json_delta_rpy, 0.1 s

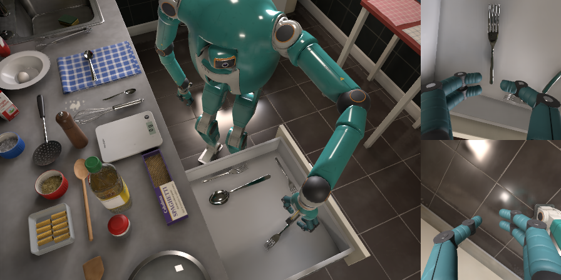R -102 -346 328, -19 -12 -97, 1 99 -13, 30, tips 0 -24 146, 12 22 147, -12 22 147. L 524 502 859, -1 1 -100, -37 -93 0, 28, tips 0 23 130, 12 -22 131, -12 -22 131. Base. Camera 936 399 1832, -47 -26 -84, -47 88 0

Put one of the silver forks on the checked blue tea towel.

{"right": {"grip": 0.24}, "left": {"position": {"x": 0.2, "y": -0.4, "z": -10.6}, "rotation": {"roll": 0.0, "pitch": 0.0, "yaw": 0.2}, "grip": 0.23}}
